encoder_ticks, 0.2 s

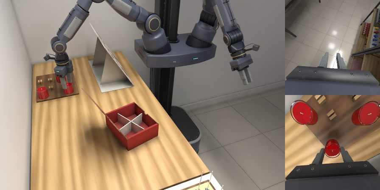R joints 77 37 -8 81 4 43 34, 128 -690 63, 0 0 -100, -88 48 0, 53. L joints -56 58 -53 114 16 3 27, 520 145 150, 54 21 -82, 35 -94 0, 26. Torso joints 579. Base. Camera 1248 -635 726, -77 26 -58, 32 95 0
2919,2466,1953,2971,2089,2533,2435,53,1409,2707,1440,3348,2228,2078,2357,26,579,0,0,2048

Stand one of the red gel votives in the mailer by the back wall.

2929,2429,1974,2979,2064,2561,2453,40,1409,2705,1440,3348,2227,2078,2357,26,579,0,0,2048
